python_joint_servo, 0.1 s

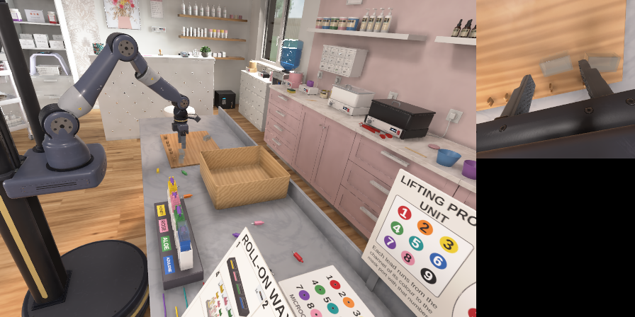R joints -18 50 80 0 50 15, 531 157 76, -1 0 -100, 7 -100 0, 64. Torso joints 581. Base. Camera 345 -1052 645, 34 81 -47, 93 -36 7
arm.servo_j([-0.321, 0.876, 1.403, -0.002, 0.868, 0.257])
arm.gripper.move(0.064)
torso.move(0.581)
base.move(0.000, 0.000, 0.000)

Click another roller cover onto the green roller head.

arm.servo_j([-0.318, 0.885, 1.405, 0.002, 0.853, 0.250])
